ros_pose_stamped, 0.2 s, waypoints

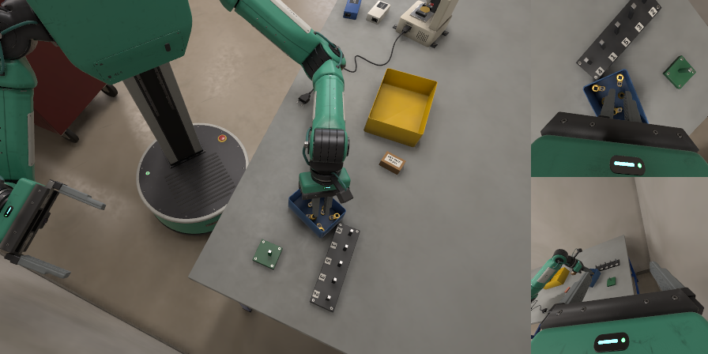R 612 -239 332, 71 63 -30, 60 -77 -20, 110. L 698 222 72, 28 -15 -95, -35 -93 4, 17. Camera 920 -32 856, -42 20 -88, 49 87 -3
right_pose: {position: {x: 0.6121, y: -0.2389, z: 0.3324}, orientation: {x: -0.779, y: -0.206, z: -0.529, w: 0.268}}
right_gripper: {position: 0.1100}
left_pose: {position: {x: 0.6980, y: 0.2218, z: 0.0717}, orientation: {x: 0.971, y: -0.174, z: 0.154, w: 0.048}}
left_gripper: {position: 0.0168}

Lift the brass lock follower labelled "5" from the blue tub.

right_pose: {position: {x: 0.6123, y: -0.2388, z: 0.3325}, orientation: {x: -0.778, y: -0.206, z: -0.529, w: 0.268}}
left_pose: {position: {x: 0.7040, y: 0.2190, z: 0.0490}, orientation: {x: 0.974, y: -0.159, z: 0.154, w: 0.045}}
